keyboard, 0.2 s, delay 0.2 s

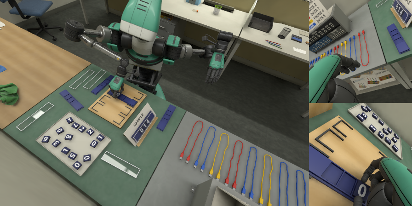R -167 801 633, -2 100 -3, -48 -4 -88, 18, tips 17 24 107, 17 68 108, 6 45 62, -10 43 56, -22 42 51. L 378 606 673, 0 100 0, 25 0 97, 96, tips 15 12 123, 21 -106 124, 4 -106 125, -13 -107 122, -28 -104 102. Base. Camera 821, 7 81 59, 100 -9 0

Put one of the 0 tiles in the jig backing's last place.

R> x15
